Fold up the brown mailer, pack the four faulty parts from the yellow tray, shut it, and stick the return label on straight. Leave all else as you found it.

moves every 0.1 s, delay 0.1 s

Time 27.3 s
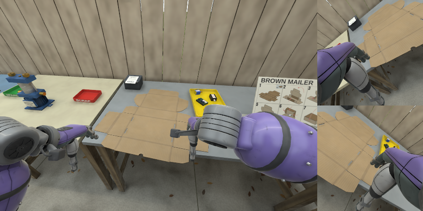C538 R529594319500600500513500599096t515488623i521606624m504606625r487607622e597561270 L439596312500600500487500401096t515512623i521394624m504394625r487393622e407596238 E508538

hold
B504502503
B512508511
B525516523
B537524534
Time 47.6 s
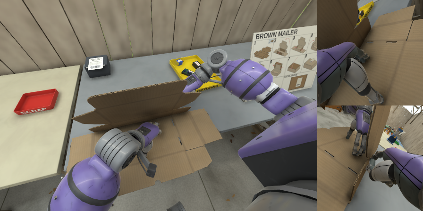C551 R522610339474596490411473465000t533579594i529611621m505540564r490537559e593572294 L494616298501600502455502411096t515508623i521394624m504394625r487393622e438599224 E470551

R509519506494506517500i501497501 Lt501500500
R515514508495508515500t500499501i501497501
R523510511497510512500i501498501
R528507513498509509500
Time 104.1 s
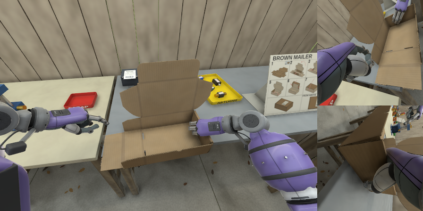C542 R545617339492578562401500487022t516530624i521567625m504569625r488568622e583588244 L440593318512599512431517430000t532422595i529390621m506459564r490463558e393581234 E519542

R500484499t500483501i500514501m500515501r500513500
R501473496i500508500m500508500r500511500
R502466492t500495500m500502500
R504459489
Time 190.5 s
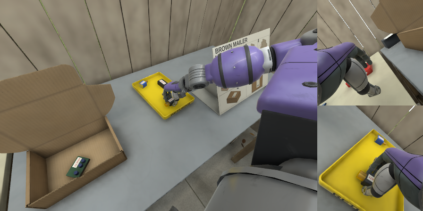C548 R515616361500600500432500573029t515523624i521567625m504567625r488566622e592530318 L384606232473582551539557428060t515491624i522416626m504416625r487415622e451576132 E454548

Rt500499500i500499500m500498500r500494500
Rt500510498i500495498m500498499r500497499
R500500500t501522494i500490497m500496498r500497499
Rt501523494i500490497r500499499
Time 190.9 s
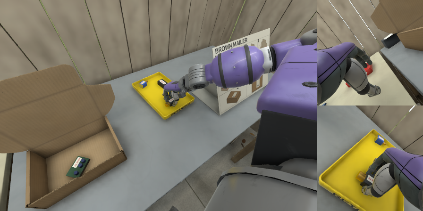C548 R515616361500600500432500573026t516524624i521565625m504565625r487562622e592530318 L384606232473582551539557428060t515491624i522416626m504416625r487415622e451576132 E454548

R499497500t501520494r500497499
R500492500i499488497m500494498
R500484500t501520495r501497499
R500478500t501520494i499487496m501493497r501497499
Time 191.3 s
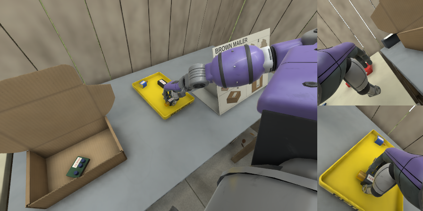C548 R515614361500600500432500573025t516526624i521566626m504565625r487561622e593530317 L384606232473582551539557428060t515491624i522416626m504416625r487415622e451576132 E454548

R499473500t501522493i499486495
R500469500t501525492i499484495m501492497
R500475499t501528490i499483494m500491497
R500486500
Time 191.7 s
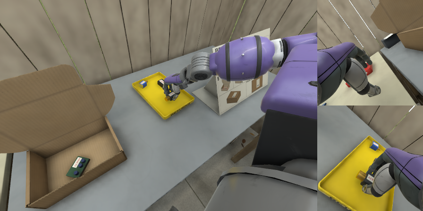C548 R515602361500600501432500573024t516526624i521565625m504565625r487561622e596527314 L384606232473582551539557428060t515491624i522416626m504416625r487415622e451576132 E454548

Rr500497499
hold
hold
hold
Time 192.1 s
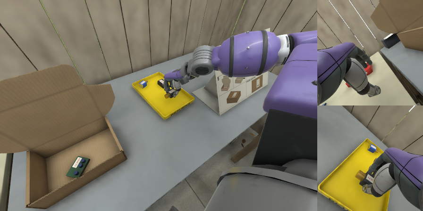C548 R515600361500600500432500573024t515526624i520565625m504565625r487559621e596527314 L384606232473582551539557428060t515491624i522416626m504416625r487415622e451576132 E454548

hold
hold
R500500499
hold
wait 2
